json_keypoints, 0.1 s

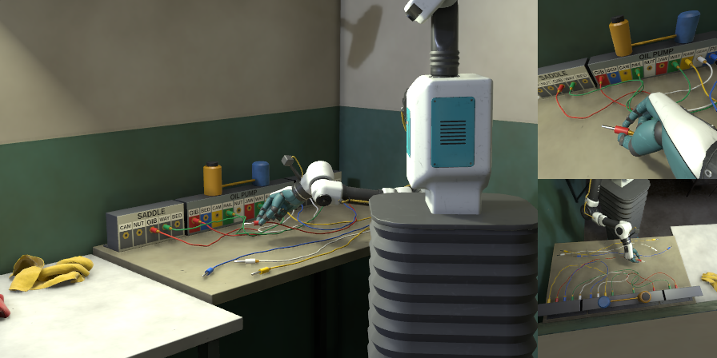R 459 -376 891, 61 35 -71, 42 -90 -8, 2, tips 15 35 124, 16 59 125, 7 44 66, -10 41 58, -22 41 53. Base. Camera 237 1724 1442, 9 -98 -20, -100 -9 -1
{"arm": {"points": [385.8, -417.1, 977.1, 454.2, -365.5, 892.3, 463.6, -385.6, 890.6], "thumb": [15.5, 34.5, 124.0], "index": [15.9, 59.1, 125.1], "middle": [6.9, 44.4, 66.0], "ring": [-9.7, 41.5, 58.5], "little": [-21.6, 40.5, 53.4]}, "base": [0.0, 0.0, 0.000]}

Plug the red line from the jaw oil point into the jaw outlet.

{"arm": {"points": [378.9, -435.0, 985.0, 454.0, -394.7, 899.9, 459.7, -414.4, 898.1], "thumb": [16.3, 41.8, 122.4], "index": [16.9, 53.1, 123.1], "middle": [6.9, 44.6, 64.6], "ring": [-9.7, 42.4, 57.4], "little": [-21.5, 41.5, 52.2]}, "base": [0.2, -0.1, 0.000]}
